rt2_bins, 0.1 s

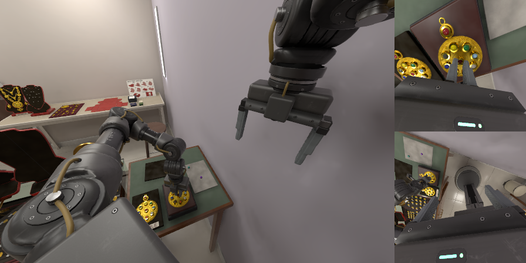R 380 75 538, 0 0 -100, 0 -100 0, 110. L 356 368 75, 0 0 -100, 40 -92 0, 13. Base. Camera 120 56 717, 65 52 -56, 62 -78 0

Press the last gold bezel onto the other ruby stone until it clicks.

0 128 128 128 128 128 128 0 128 128 125 128 128 128 225 128 128 128
